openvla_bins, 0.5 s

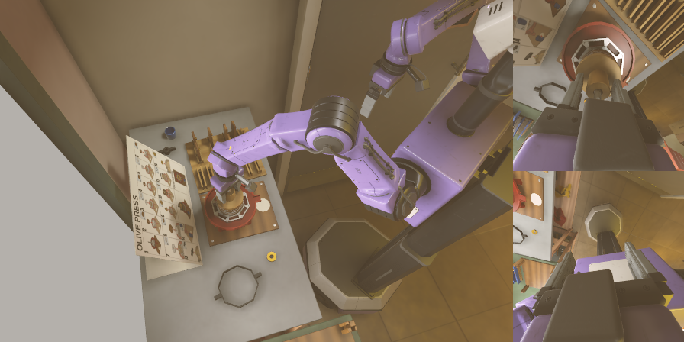R 338 -195 888, -2 52 86, 70 -60 38, 94. L -88 71 1022, -2 52 86, 70 -60 38, 53. Base. Camera 1085, 2 -52 -86

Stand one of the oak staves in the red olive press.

128 128 128 128 128 128 255 119 97 99 128 128 128 144 128 128 128
